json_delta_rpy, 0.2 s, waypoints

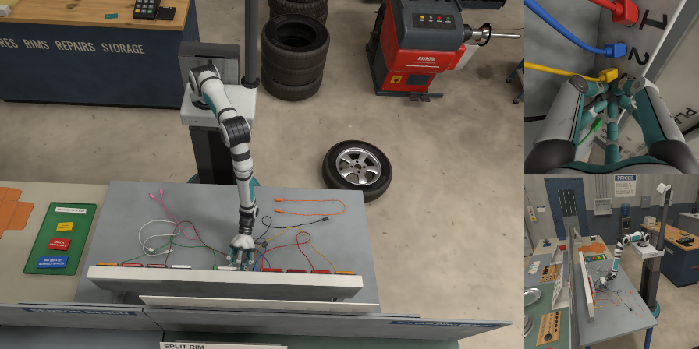R 714 184 906, 87 -12 -48, 30 -64 71, 22, tips 0 -23 146, 15 -8 143, 11 12 143, -9 15 144, -18 -1 143. Base. Camera 1194 248 2393, -55 1 -84, -4 100 4

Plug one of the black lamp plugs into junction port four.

{"arm": {"position": {"x": -3.4, "y": 0.5, "z": 3.2}, "rotation": {"roll": -0.1, "pitch": 0.1, "yaw": -0.1}, "grip": 0.27, "thumb": {"thumb_x": 0.0, "thumb_y": -7.8, "thumb_z": 1.1}, "index": {"index_x": 10.7, "index_y": -0.7, "index_z": 3.3}, "middle": {"middle_x": 6.2, "middle_y": 10.8, "middle_z": 3.9}, "ring": {"ring_x": -6.9, "ring_y": 7.8, "ring_z": 2.9}, "little": {"little_x": -11.7, "little_y": -9.4, "little_z": 3.7}}, "base": {"forward": 0.2, "left": 0.0, "turn_left": 0.0}}
